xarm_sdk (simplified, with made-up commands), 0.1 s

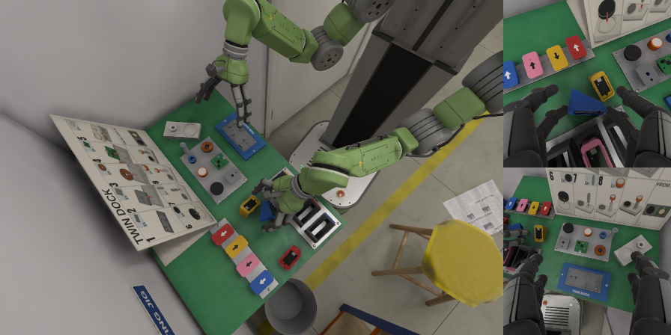R 450 -320 181, 55 8 -83, 6 -100 -6, 126, tips 18 -74 147, 18 74 147, -18 74 147, -18 -74 147. L 577 -65 78, 43 -31 -85, -59 -80 0, 86, tips 18 51 147, 18 -51 146, -18 -37 147, -18 37 148. Base. Camera 711 18 798, -27 -25 -93, -63 78 -3
right.set_servo_cartesian([449.6, -319.8, 181.1, -176.2, -33.3, 1.4])
right.set_gripper_position(850)
right.move_thumb(18.4, -73.8, 146.7)
right.move_index(18.4, 73.7, 146.7)
right.move_middle(-18.4, 73.7, 146.7)
right.move_ring(-18.4, -73.7, 146.7)
left.set_servo_cartesian([577.0, -65.4, 78.1, -180.0, -31.9, -36.4])
left.set_gripper_position(578)
left.move_thumb(18.4, 51.0, 146.6)
left.move_index(18.4, -50.9, 146.5)
left.move_middle(-18.4, -36.9, 147.3)
left.move_ring(-18.4, 37.4, 147.5)
base.move(0.0, 0.0, 0.0)

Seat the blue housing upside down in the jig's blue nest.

right.set_servo_cartesian([450.1, -319.8, 180.8, -176.1, -33.2, 1.4])
left.set_servo_cartesian([567.2, -45.6, 95.5, -180.0, -17.2, -49.3])
left.set_gripper_position(577)
left.move_thumb(18.4, 50.8, 146.5)
left.move_index(18.4, -50.7, 146.3)
left.move_middle(-18.4, -27.3, 146.2)
left.move_ring(-18.4, 28.9, 146.7)
base.move(0.1, 0.0, 0.0)
